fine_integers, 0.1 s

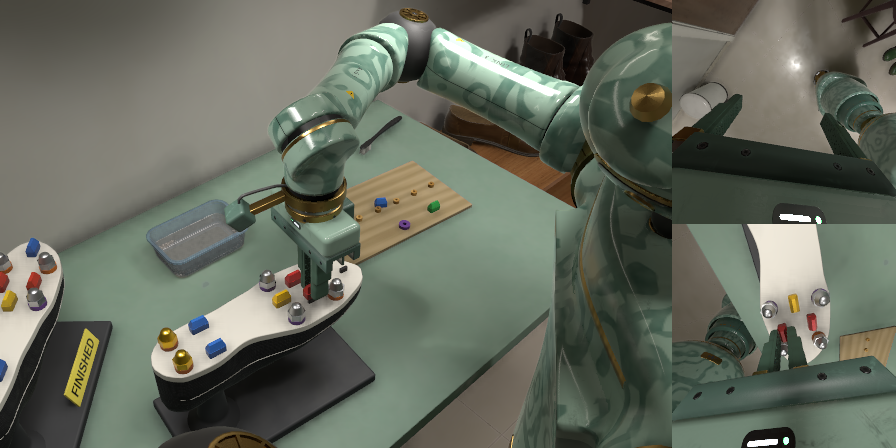R 420 -86 194, -1 1 -100, 76 -65 -1, 11. L 202 580 300, 0 0 -100, 0 -100 0, 110. Base. Camera 273 466 787, 16 -74 -66, -97 -23 2
42040,-8634,19404,-28410,-13122,6,1093,20199,57987,30038,31410,1,-13,11000,0,0,0

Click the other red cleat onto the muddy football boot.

42140,-8710,19158,-28410,-13128,0,0,20197,57959,30050,31414,2,-8,11000,-8,-11,-2
